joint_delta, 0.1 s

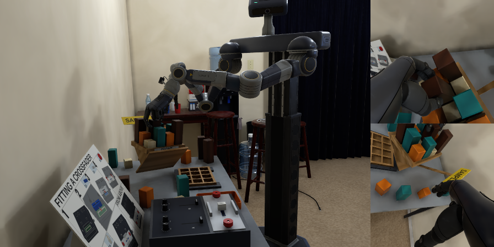R joints 85 44 -53 115 61 -99 -16, 392 -365 1098, -2 -2 -100, 95 31 -3, 96, tips 15 -12 123, 24 106 124, 6 106 125, -10 41 66, -21 39 60. L joints -17 79 -64 38 40 -66 53, 650 -159 1091, -2 -16 -99, -100 8 1, 32, tips 16 -23 124, 24 -70 125, 6 -71 125, -10 -43 56, -22 -42 51. Torso joints 697. Base. Camera 1417 937 1378, -64 -74 -21, -75 66 -4

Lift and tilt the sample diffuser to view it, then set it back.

R500499499500499500500500t500500500i500500500m500500500r500500500l500500500 L500503503499504496496485t504466487i498516495m499516494r500501500l501501501 B520543457
